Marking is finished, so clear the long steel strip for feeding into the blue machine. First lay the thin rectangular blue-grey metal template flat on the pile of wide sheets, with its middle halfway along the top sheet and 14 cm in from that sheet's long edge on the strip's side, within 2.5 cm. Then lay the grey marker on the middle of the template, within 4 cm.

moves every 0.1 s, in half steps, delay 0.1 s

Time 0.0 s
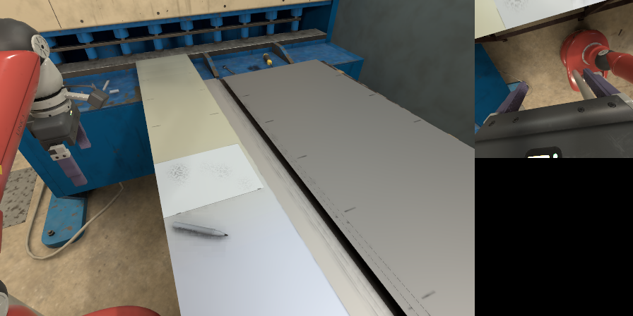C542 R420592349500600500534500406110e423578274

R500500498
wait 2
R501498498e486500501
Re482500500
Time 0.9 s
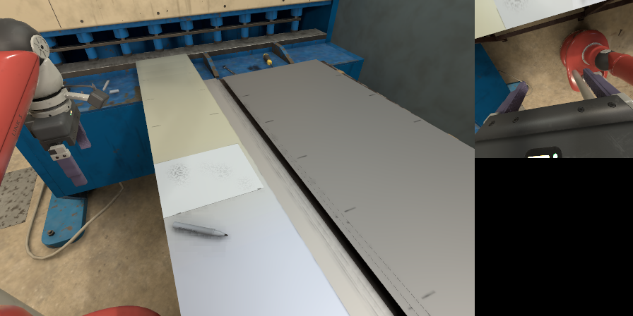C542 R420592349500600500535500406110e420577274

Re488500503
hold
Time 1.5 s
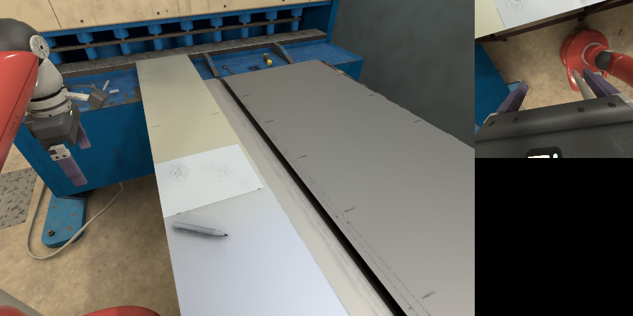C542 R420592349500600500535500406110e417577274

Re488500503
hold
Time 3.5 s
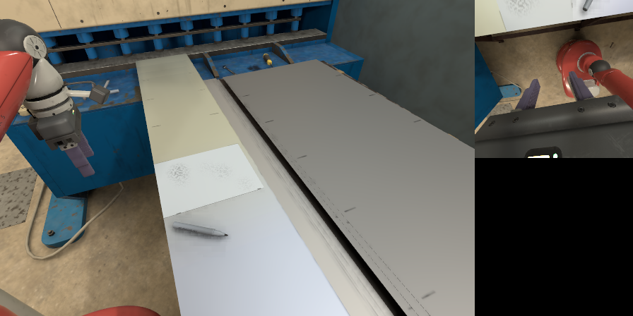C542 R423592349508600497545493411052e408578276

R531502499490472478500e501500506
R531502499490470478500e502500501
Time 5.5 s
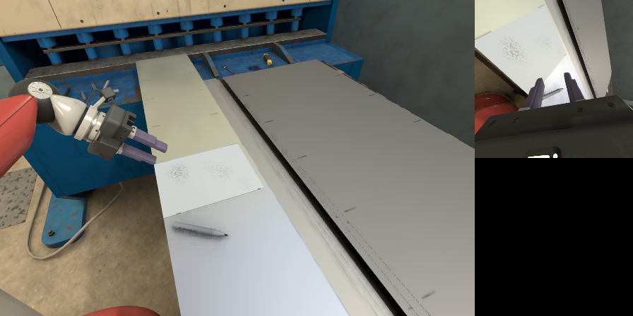C542 R458596360575565514566425498040e399579268

R557508548493472479500
R564510558491472480500
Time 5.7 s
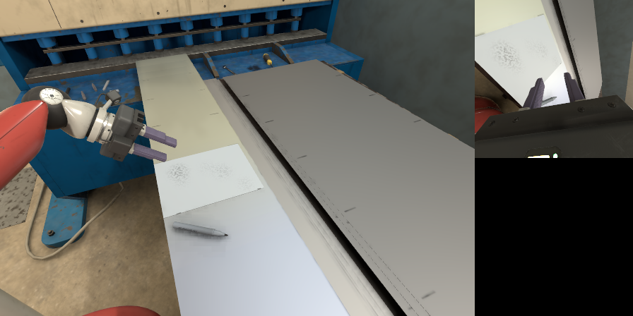C542 R464596364578560520560420507040e400579268

R554510551495480487500
R527504524499492494500
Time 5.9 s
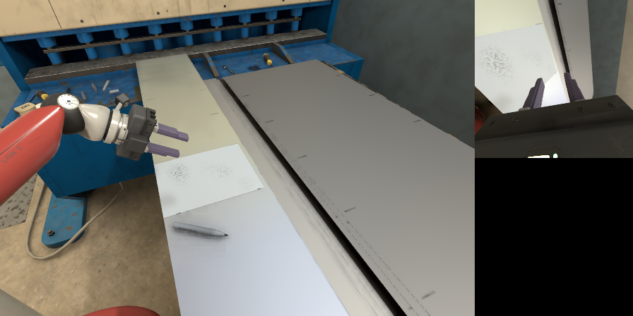C542 R470597370580555526552416515040e403578270

R505498503
hold
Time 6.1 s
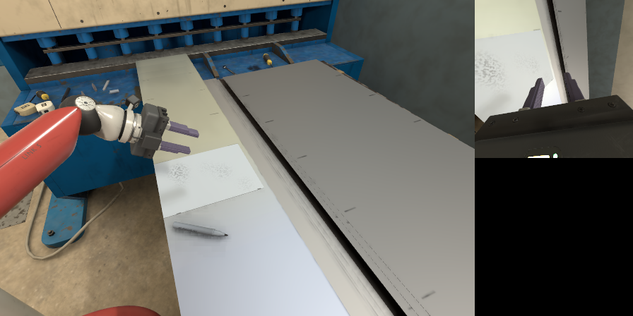C542 R474598373580553529550415518040e405578272

hold
hold
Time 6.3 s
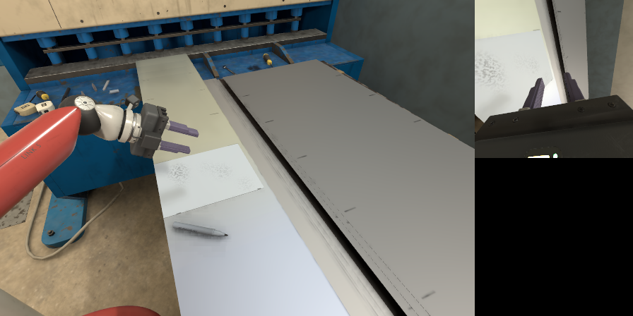C542 R473598373580553529550415518040e405578272

hold
R501498496
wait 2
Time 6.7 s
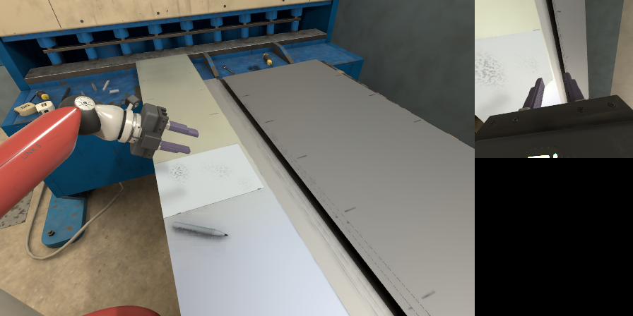C542 R473598373580553529550415518040e405578272

hold
hold
R500508498e496510501
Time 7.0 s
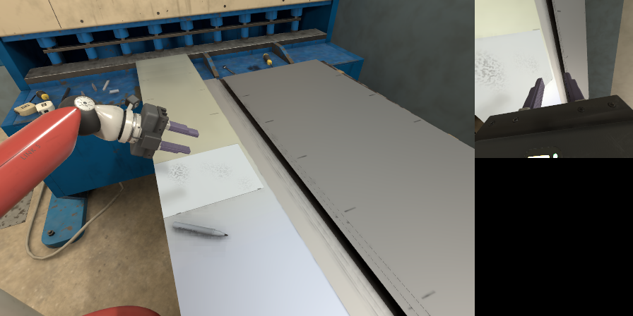C542 R473598373580553529550415518040e405578272

R500522498e496524501
R501538498e500538500
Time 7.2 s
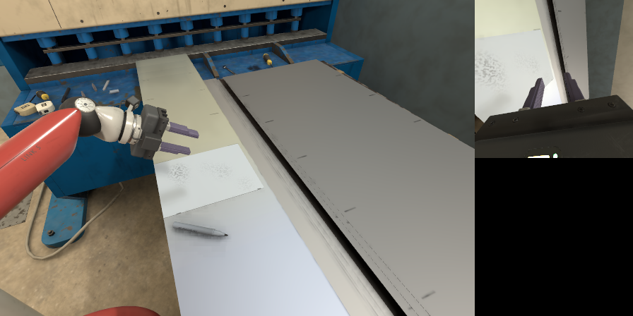C542 R473599373580553529550415518040e405579272

R501550498e501544498
R500552498e500544498
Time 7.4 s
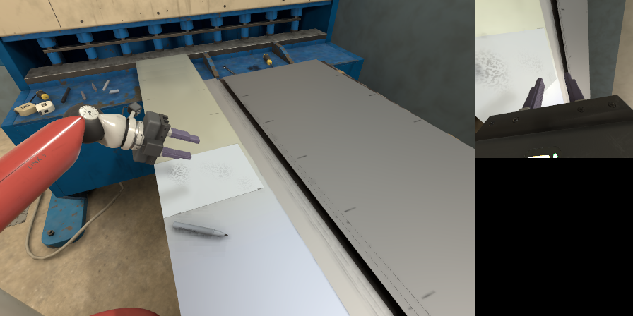C542 R474604373580553529550415518040e404582272

R500544498e500542500
R501542498e502542500
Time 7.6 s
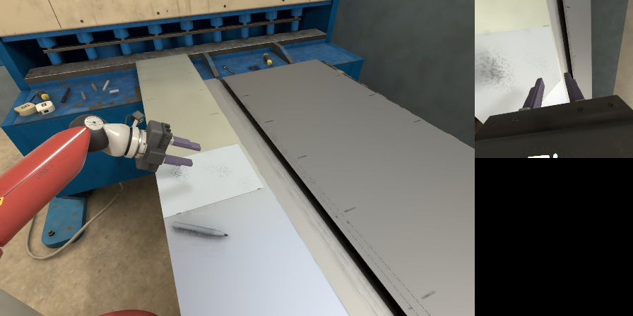C542 R473610373580553529550415518040e404587272

R501542498e502542500
R500540498e502542500
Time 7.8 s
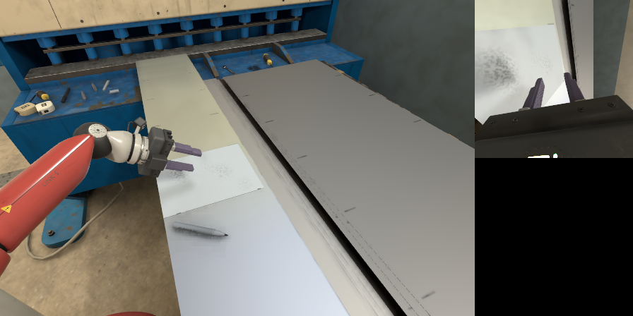C542 R473614373580553529550415518040e404592272

R500540498e500542500
R500536498e502542501
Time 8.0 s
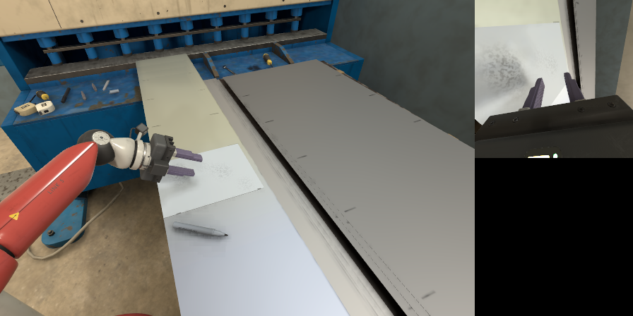C542 R473619373580553529550415518040e404596272

R501524498e504540501
hold
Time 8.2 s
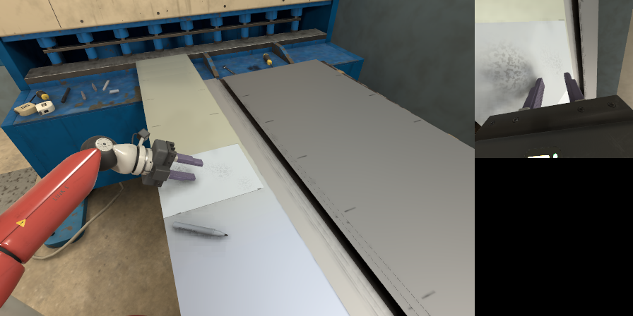C542 R473622373580553529550415518040e404600272

hold
hold
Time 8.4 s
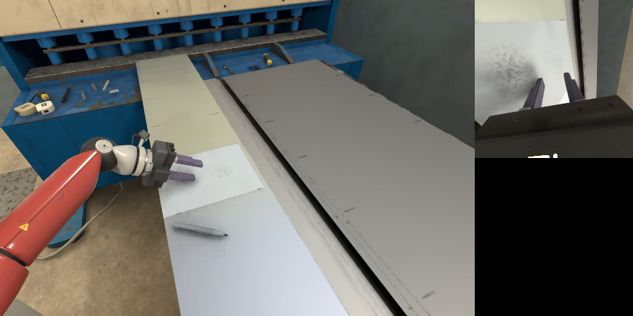C542 R473622373580552529549415518040e405604272

hold
hold
hold
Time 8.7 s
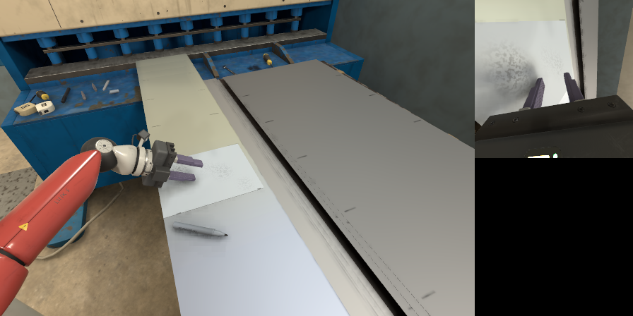C542 R473622373580552529549415518040e404603272

Re512498497
Re519498495
Re522498497
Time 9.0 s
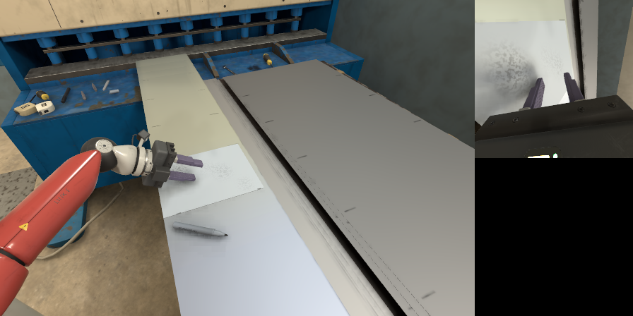C542 R473622373580552529549415517040e405603272

Re522498497
hold
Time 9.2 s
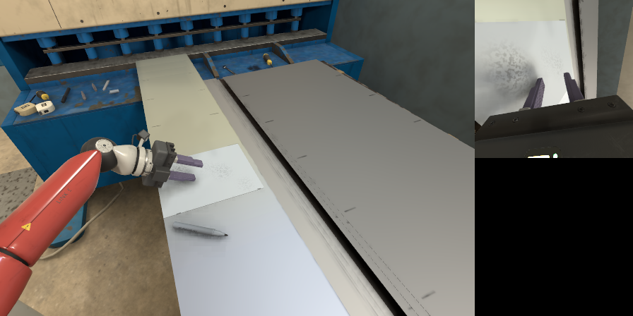C542 R473622373580552529549415518040e407603271

Re518498498
hold
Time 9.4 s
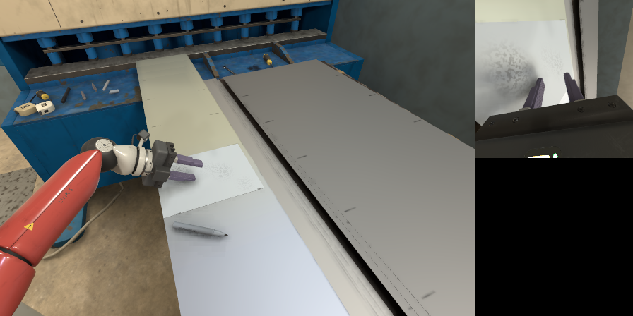C542 R473622373580552529549415518040e409603271

Re518500498
hold
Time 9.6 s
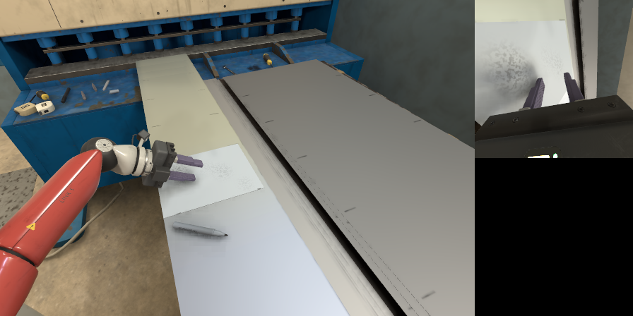C542 R473622373580552529549415518040e410603270

Re518500500
hold
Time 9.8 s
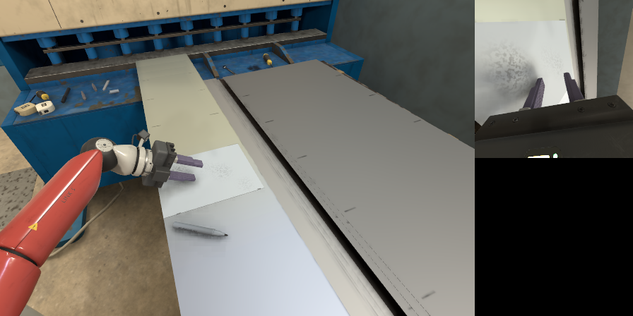C542 R473622373580552529549415518040e412603270

Re516500500
hold
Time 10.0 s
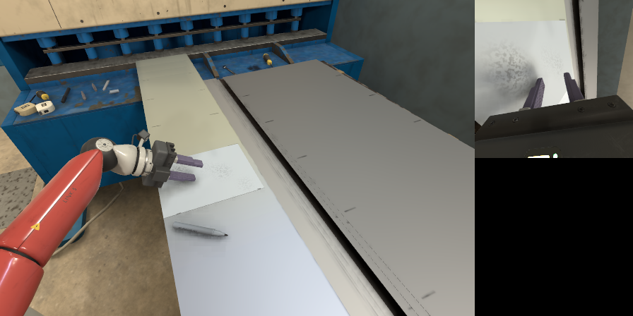C542 R473622373580553529549415518040e413603270

Re516500500
hold
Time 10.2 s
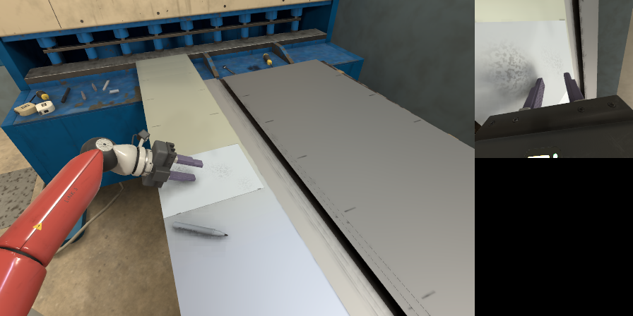C542 R473622373580552529549415518040e415603270

R488504495
R470504489e505500486
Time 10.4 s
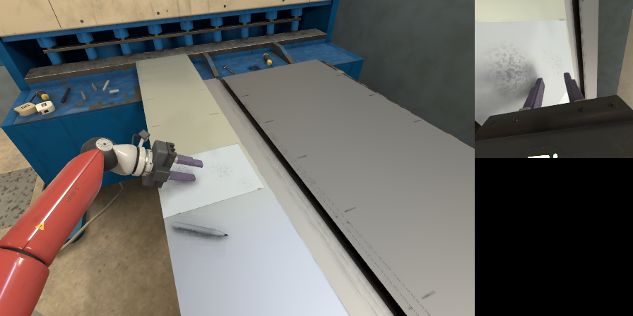C542 R473622373580553529549415518040e416603270

R457502484
R454502482
